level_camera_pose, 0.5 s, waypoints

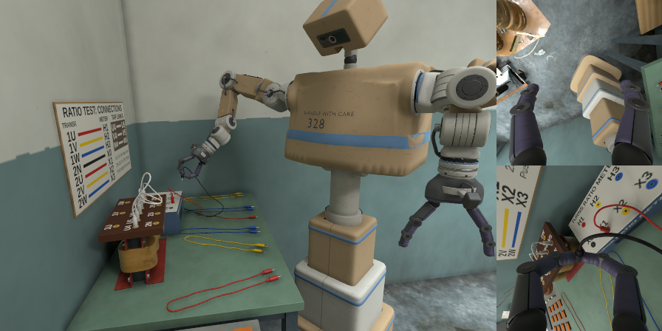R -285 299 1094, -69 66 -30, 42 70 59, 7, tips 0 -12 130, 0 11 131. L 391 295 497, 0 100 0, -96 0 28, 126, tips 0 75 146, 0 -74 147. Base. Camera 531, -1 23 97, 100 3 0
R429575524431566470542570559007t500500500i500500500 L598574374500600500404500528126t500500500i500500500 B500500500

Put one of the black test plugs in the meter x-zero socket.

R423576520426564480513543589000t500509494i500484489 B500500501
